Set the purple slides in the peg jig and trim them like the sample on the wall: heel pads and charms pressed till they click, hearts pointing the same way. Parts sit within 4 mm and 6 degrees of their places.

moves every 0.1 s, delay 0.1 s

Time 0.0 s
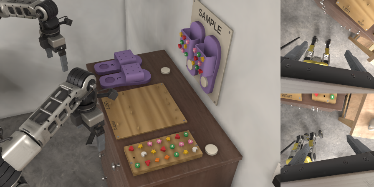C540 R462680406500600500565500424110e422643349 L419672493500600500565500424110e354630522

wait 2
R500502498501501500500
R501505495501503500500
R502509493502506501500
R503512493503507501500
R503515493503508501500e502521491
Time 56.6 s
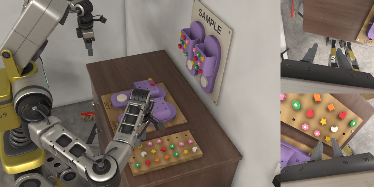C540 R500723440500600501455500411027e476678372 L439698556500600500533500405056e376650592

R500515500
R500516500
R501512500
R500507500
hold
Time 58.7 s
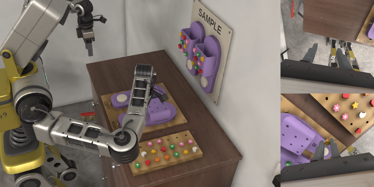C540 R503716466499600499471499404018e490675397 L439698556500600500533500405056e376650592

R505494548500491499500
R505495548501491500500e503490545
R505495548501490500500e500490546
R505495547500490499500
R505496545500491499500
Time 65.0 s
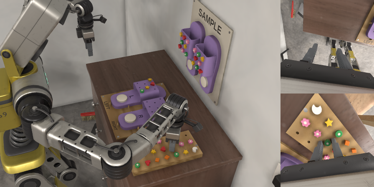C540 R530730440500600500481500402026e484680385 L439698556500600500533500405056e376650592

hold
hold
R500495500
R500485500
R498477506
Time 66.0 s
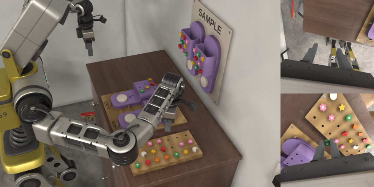C540 R525717455499600499481499402018e488675393 L439698556500600500532500405056e376650592

R486492547501500500500
R486493547
R486494546
R486496546
R486497547
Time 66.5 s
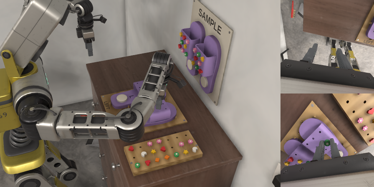C540 R517713481499600500481500402018e492672413 L439698556500600500532500405056e376650592

R486497547
R485497547e496493543
R485497547e493492544
R486497545e490494544
R487498543e487496542
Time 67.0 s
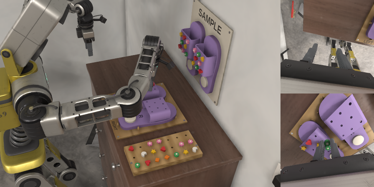C540 R509711507499600500481499402018e491670437 L439698556500600500532500405056e376649592

R489498536e486495534
R492498526e489496527
R496499516
hold
R500501501500500499500
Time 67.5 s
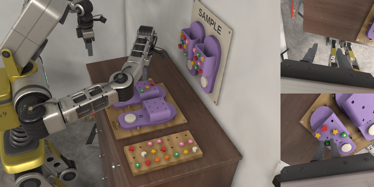C540 R504710522499600500481500402018e484668454 L439698556500600500532500405056e376649592

hold
hold
R499507499
R499514499
R500514500
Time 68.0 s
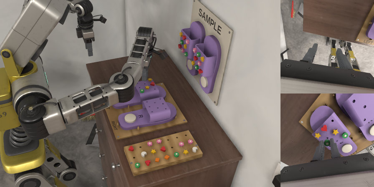C540 R504712522500600500481500402018e484668454 L439698556500600500532500405056e376650592

R500511500
R499511500
R500510500
R500510500
R500509500
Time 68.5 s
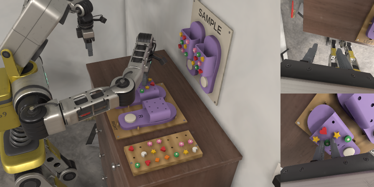C540 R504718522500600500481500402018e485672453 L439698556500600500532500405056e376650592

R500509500
hold
hold
R500505500
R500501500499500501510
R500500500500500501504
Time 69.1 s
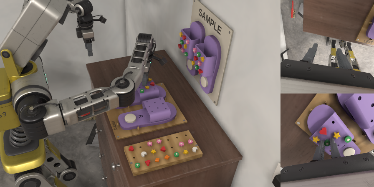C540 R504718522500600500481500402023e485672453 L439699556500600500532500405056e376650592

hold
R500498500
R500497500
R500489499
R499481494500500500503
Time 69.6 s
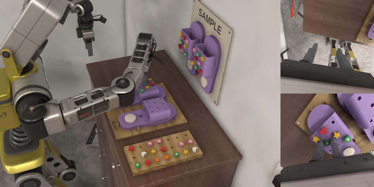C540 R504717522499600500481500402022e485672453 L439698556500600500533500405056e376650592

R496484477500501500500
R493493460500502500500e516497455
R493501450499502500500e516501448
R492504448499502500500
R491506448500502500500
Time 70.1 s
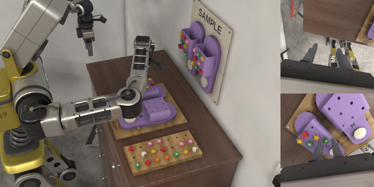C540 R501712504500600500479500402025e491670436 L439698556500600500532500405056e376650592

R491509447500502501500
R492509447499502501500
R492509448499502501500
R491509448500502501500
R491509448500502501500
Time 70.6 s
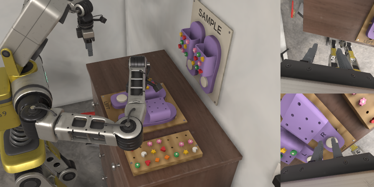C540 R497717475500600500475501403025e492675407 L439698556500600500532500405056e376649592

R491510448499502501500
R491510448499502500500
R492510450499502500500
R493509454500502501500
R494507464
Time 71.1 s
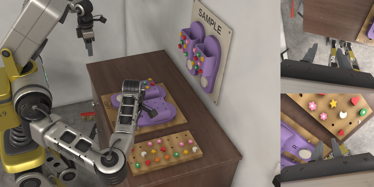C540 R493722446501600500471500404025e481678379 L439698556500600500532500405056e376649592

R495504475499501500500
R498502488499501500500
R500501497
hold
hold
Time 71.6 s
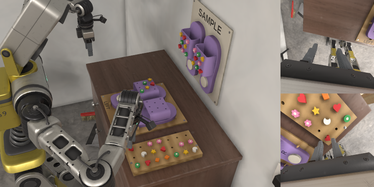C540 R491723437500600500470500405025e473678368 L439698556500600500533500405056e376649592

R500507499
R500515499
R500516500
R500513500
R500507500
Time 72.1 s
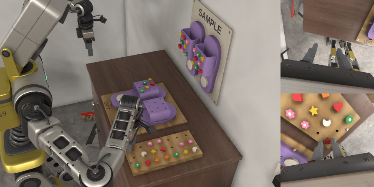C540 R491729437500600500470500405025e472680368 L439698556500600500532500405056e376649592

R500502500
hold
R500500500500499500475
hold
R500500500500500500500
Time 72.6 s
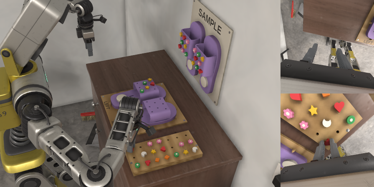C540 R491730437500600500471500404016e472680368 L439698556500600500532500405056e376649592

hold
R500493500
R500482500
R501476510
R502476527500501500500
R503480542
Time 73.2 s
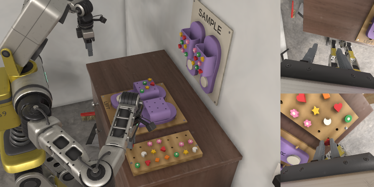C540 R491724439500600500470500404016e474679370 L439698556500600500532500405056e376649592

R503487551500501500500
R503492554500502500500e528495550
R503494554
R503494554500501500500
R504494554
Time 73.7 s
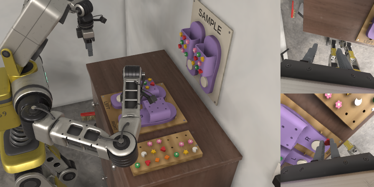C540 R493716466500600499468499405016e489677396 L439698556500600500533500405056e376649592

R504494554501501499500e508484550 Le501500500
R504494554501502499500e503480548
R504493554
R504493554501501500500
R504494553501501499500
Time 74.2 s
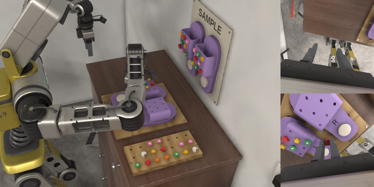C540 R494713496499600499466499406016e492670426 L439699556500600500533500405056e376650592

R504495551501501499500
R504496544
R503498533501501499500
R502499519
R502500507
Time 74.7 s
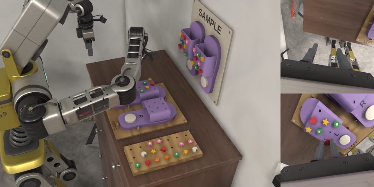C540 R495710521500600499464499407016e485668451 L439698556500600500533500405056e376650592

hold
hold
hold
R500507500
R500514500
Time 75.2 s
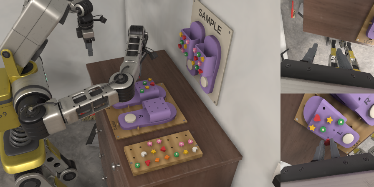C540 R496710523500600500463500407016e484668453 L439698556500600500532500405056e376650592

R501515500
R500511500
R500510500
R500511500e501502499
R500510500
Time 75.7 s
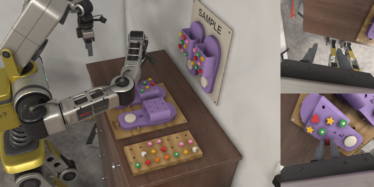C540 R496717523500600500463500407016e485671453 L439698556500600500532500405056e376650592

R500510500
hold
R500510500
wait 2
R500505500
R500501500499500501510
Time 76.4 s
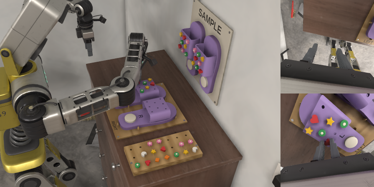C540 R496718523501600501463501407016e485671452 L438698556500600500532500405056e376649592

R500500500499500501504
R500499500500500500500
hold
R500498500
R501489499
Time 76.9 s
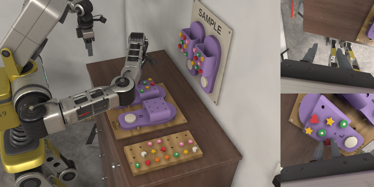C540 R496718523500600500463500407020e485671453 L439698556500600500533500405056e376649592

R503481496500500500505
R512484482
R521492468
R527498460
R528502458e511501462
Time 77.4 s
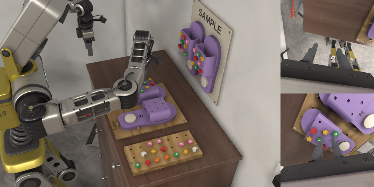C540 R502712513500600500463500407025e488669446 L439698556500600500532500405056e376649592

R528504457e509502463
R528504457e506501463
R528504458
R528504458
R528504458500499500500
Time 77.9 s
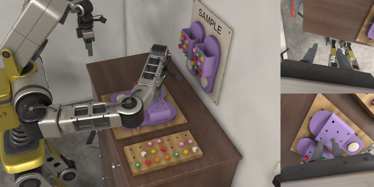C540 R519714490500600500463500407025e492670425 L439698556500600500533500405056e376650592

R528505457
R528506457
R528507458
R528509459e498501481
R527512459
